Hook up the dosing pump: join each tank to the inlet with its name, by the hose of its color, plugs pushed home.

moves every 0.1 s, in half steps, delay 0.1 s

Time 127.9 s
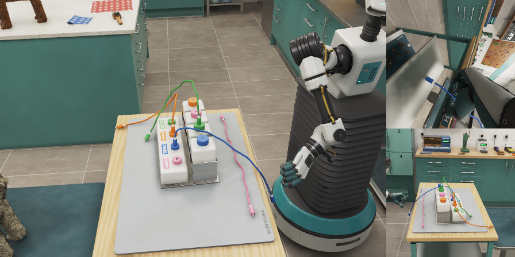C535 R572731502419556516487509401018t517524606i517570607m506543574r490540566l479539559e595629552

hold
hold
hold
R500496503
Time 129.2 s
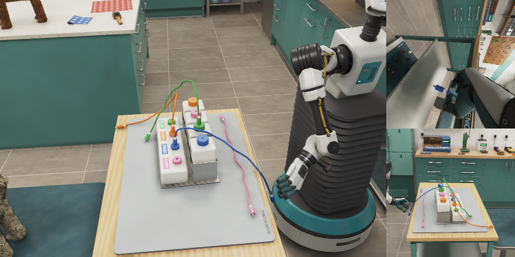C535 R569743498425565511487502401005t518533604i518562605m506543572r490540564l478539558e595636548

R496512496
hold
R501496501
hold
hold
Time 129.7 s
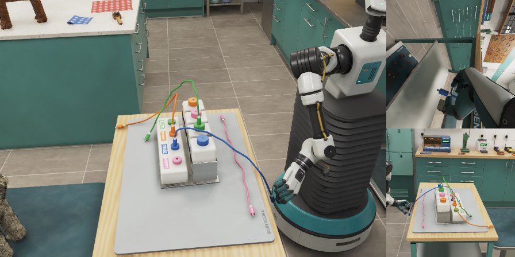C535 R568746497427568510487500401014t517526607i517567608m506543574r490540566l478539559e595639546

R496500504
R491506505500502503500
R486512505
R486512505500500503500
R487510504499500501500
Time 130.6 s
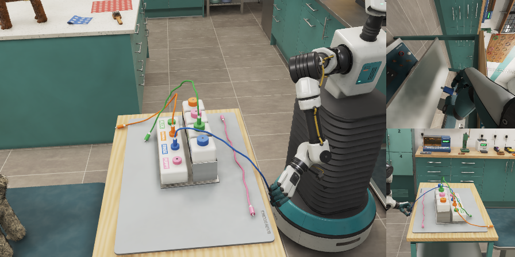C535 R564751498426567510486499401014t517526607i517567608m506543574r490540566l478539559e594643545

Rt500505500i500495500
hold
Ri500495500
Rt500502500i500495500
Ri501495500
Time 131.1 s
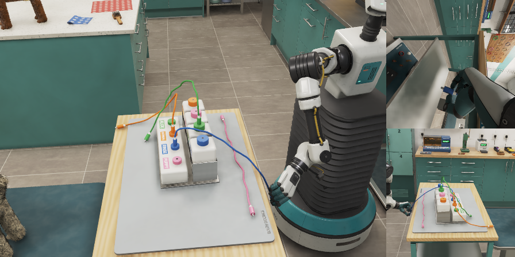C535 R564750498426567510486499401008t517530607i518563608m506543574r490540566l478539559e594643545

Rt500502500i501495500
Rt500501500i500499500
Rt501509495i501492495m500500499r500500498l501500499
Rt503519489i504483488m500500497r500500497l501500497
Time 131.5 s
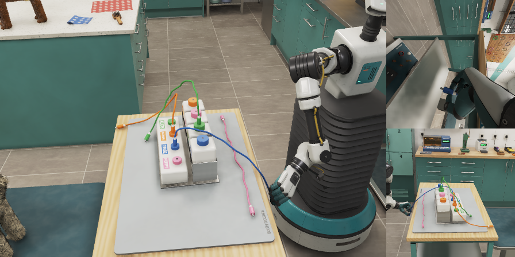C535 R564750498426567510486499401004t517532607i518559608m506543574r490540566l478539559e594643545

Rt504524484i506477483r500500497
Ri505478484m500500497r500500497l501500497
Rt503524485i505477484m500500497r500500497
Rm500500497r500500497l500500498
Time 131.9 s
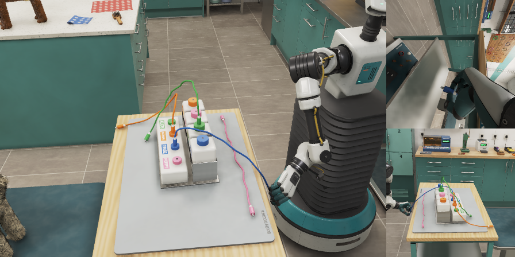C535 R564750498426567510486499401001t518534605i519557606m507543571r490540563l479539556e594643545

Rm500500497r500500497l500500498
hold
Ri505476483m500500497r500501497l500501498
hold
hold
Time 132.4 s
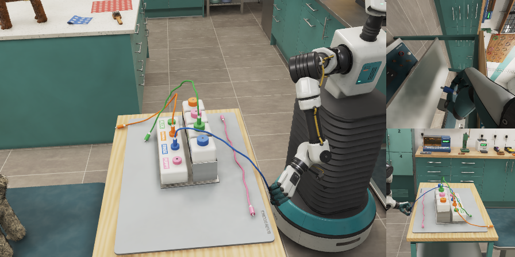C535 R564750498426567510486499401001t518535606i519557607m507544566r490541558l479540553e594643545

R507476505m500501498r500501499l500501499
R513452505
R517426504
R514408503500502503500i505476482m500501499r499501499l500501499
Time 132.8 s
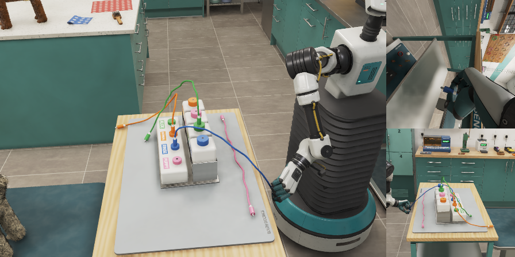C535 R565745498426567510486499401001t518535606i519557607m507545563r490542557l478541551e592640548

R504394502500506506500
R494388500500510506500
R482388498500514508500
R472386496501516510500
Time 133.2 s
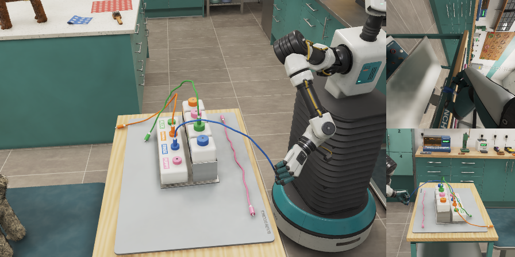C535 R565723498425565513481498402001t518535606i519557607m507545563r490542556l478542551e584631560

R461390495502518511500
R453396496502518511500
R446400495502518511500
R441402494502518511500
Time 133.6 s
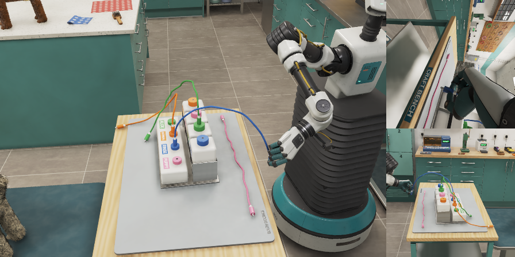C535 R557702497422558523470498405001t518535606i519557607m507545563r490542556l478542551e579626569

R434406495504520513500
R429410497504520513500
R427414497505520514500
R422416498505518514500
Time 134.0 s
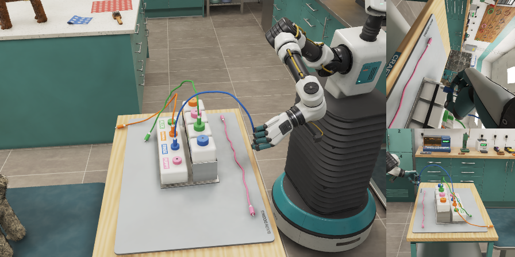C535 R542683496422551536457497410001t518535606i519557607m507545563r490542556l478542551e578624572

R416426500505518514500
R411434503506518513500
R403444510509516513500
R402460514511514512500
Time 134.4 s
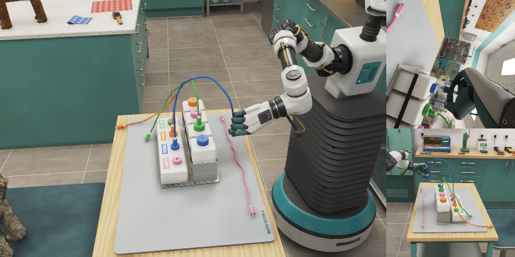C535 R524668496423542549445497416001t518535606i519557607m507545563r490542556l478542551e580624570

R404494522511510509500
R415522529510506505500
R441538530
R468536524501500501500
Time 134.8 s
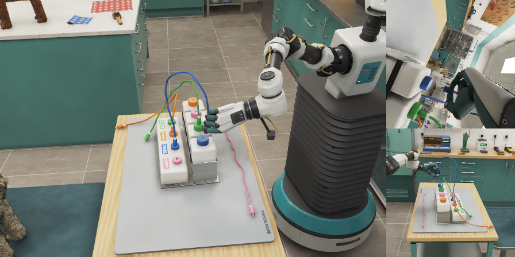C535 R505669500425535557440500420001t518535606i519557607m507545563r490542556l478542551e578630567

R491522514
R501506507
hold
hold
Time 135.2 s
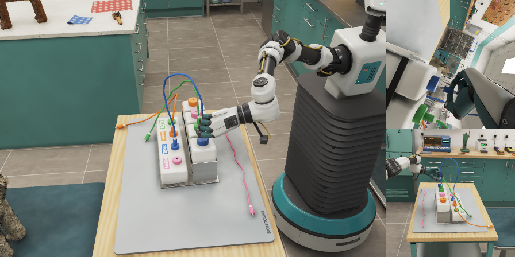C535 R502673502425534557440500420001t518535606i519557607m507545563r490542556l478542551e574634568

hold
hold
hold
R503496506
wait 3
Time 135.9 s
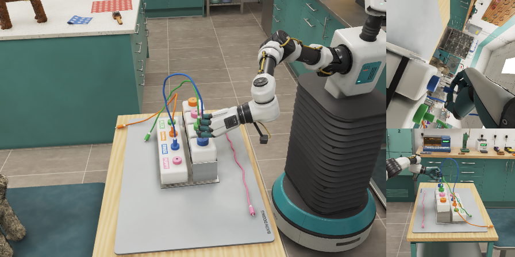C535 R502673502425534557440500420001t518535606i519557607m507545563r490542556l478542551e574634568

R501500504496500498500
R501502504492500497500
R500506506489500497500
R500506506
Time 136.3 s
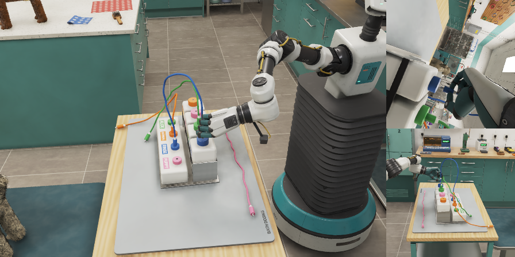C535 R502674502425537555440498420001t518535606i519557607m507545563r490542556l478542551e573634569

R501506504
R503506503
R503506503
R501506504
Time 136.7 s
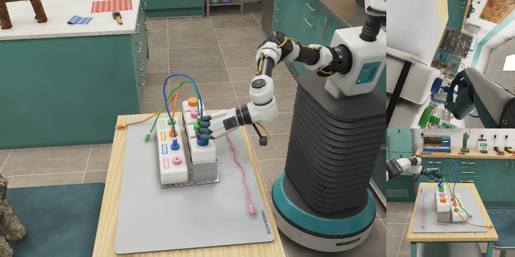C535 R502676502426539554440496420001t518535606i519558607m507545563r490542556l478542551e573635570

R501504504499500499500
hold
hold
hold
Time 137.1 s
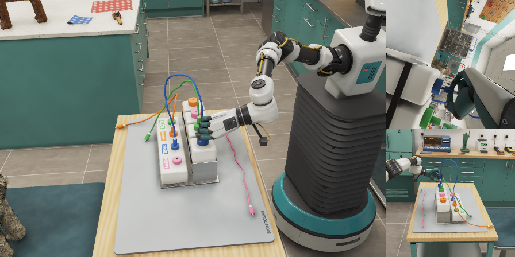C535 R502677502426539554440496420001t517535606i519558607m507545563r490542556l478542551e573635569

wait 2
R503496506
R501490507
R498486507
R495486507
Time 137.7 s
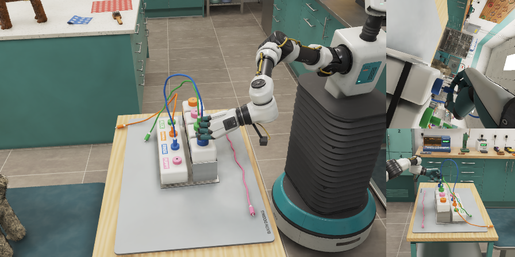C535 R502677502426540554440496420001t518535606i519557607m507545563r490542556l478542551e572635570

R497494506
R500504506
R501510504
R501508504
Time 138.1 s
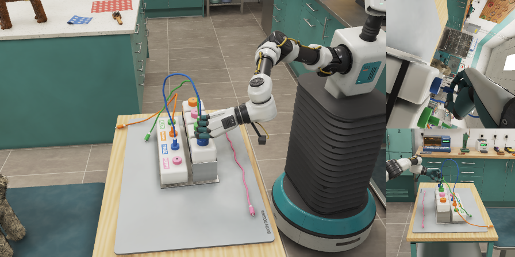C535 R501676502426539554440496420001t518535606i519557607m507545563r490542556l478542551e572635570

R501508504500500500500
hold
hold
hold
